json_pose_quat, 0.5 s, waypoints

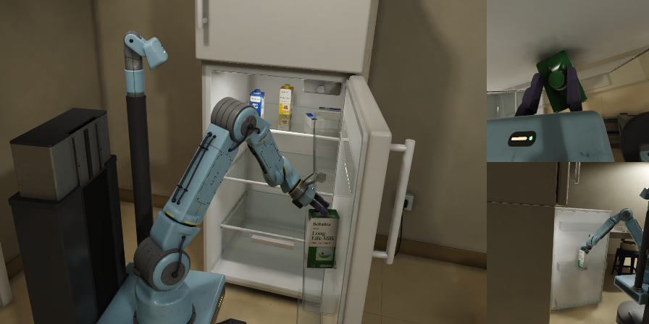R 463 370 709, 81 -7 -58, -9 -100 0, 38. Base. Camera 416 -913 1401, -15 91 -39, 98 18 3
{"arm": {"position": [0.463, 0.370, 0.709], "rotation": [0.020, 0.889, -0.041, 0.456], "gripper": 0.038}, "base": [0.000, 0.000, 0.000]}

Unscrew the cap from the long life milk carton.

{"arm": {"position": [0.455, 0.380, 0.709], "rotation": [0.160, 0.834, -0.312, 0.426]}}
